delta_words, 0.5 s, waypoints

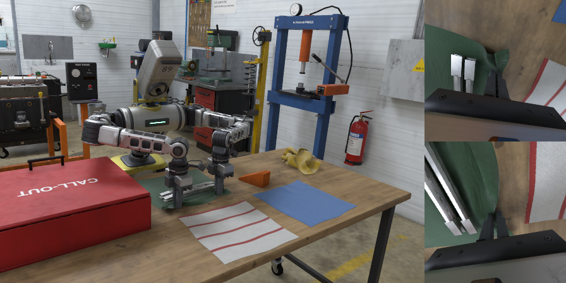R -93 560 1096, -1 100 1, 58 2 -82, 8. L 53 556 1217, 0 100 0, 58 0 -82, 2. Base. Camera 573, 1 28 96, 100 -5 0

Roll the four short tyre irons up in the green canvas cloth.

R left 2 down 2 away 1 tipaway 0 close 5 L right 0 close 2 B500500500
